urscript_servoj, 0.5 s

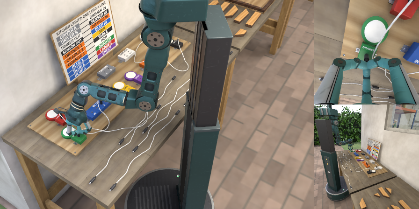R joints 15 1 100 33 -77 124, 431 -31 63, 1 0 -100, -76 -65 -1, 0, tips 0 -4 135, 6 4 135, -6 4 136. Torso joints 833. Base. Camera 185 1076 1346, -7 -70 -71, -100 9 1
servoj([0.2560, 0.0235, 1.7372, 0.5748, -1.3490, 2.1665])
rq_move(255)
set_thumb([0.000, -0.004, 0.135])
set_index([0.006, 0.004, 0.135])
set_middle([-0.006, 0.004, 0.136])
set_torso([0.833])
set_base([0.000, 0.000, 0.0000])

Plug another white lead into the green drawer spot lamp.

servoj([0.2577, 0.0342, 1.6535, 0.5805, -1.2997, 2.1312])
rq_move(205)
set_thumb([0.000, 0.018, 0.114])
set_index([-0.022, -0.013, 0.101])
set_middle([0.023, -0.013, 0.101])
set_torso([0.832])
set_base([0.000, 0.000, 0.0002])
